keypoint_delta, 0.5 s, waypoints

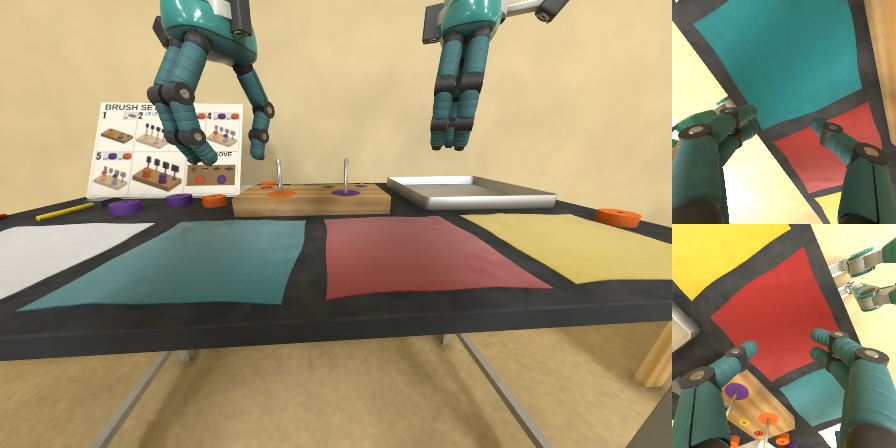R 143 -8 301, 0 100 0, -44 0 -90, 59, tips 0 -39 145, 12 37 147, -12 37 147. L -121 6 272, -1 100 0, 45 1 89, 59, tips 0 39 145, 12 -37 146, -12 -37 146. Base. Head 0 20. Camera 152, 0 34 94, 100 0 0

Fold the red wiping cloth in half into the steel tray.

R551546522465499513538500488t500499500i500501500m500501500 L628539534465498507537500499t500500500i500500500m500500500
